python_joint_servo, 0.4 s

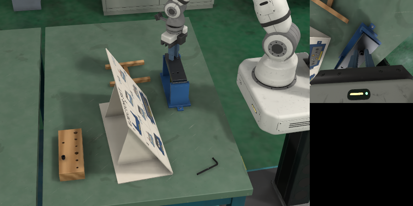R joints 35 25 128 0 27 -164, 388 -234 982, 0 0 -100, -78 -63 0, 17. Torso joints 601. Base. Camera 807 1393 2195, -16 -74 -66, -98 20 1
arm.servo_j([0.617, 0.435, 2.238, -0.009, 0.469, -2.861])
arm.gripper.move(0.017)
torso.move(0.601)
base.move(0.000, 0.000, 0.000)

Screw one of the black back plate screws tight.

arm.servo_j([0.618, 0.434, 2.238, -0.009, 0.472, -2.743])
arm.gripper.move(0.000)
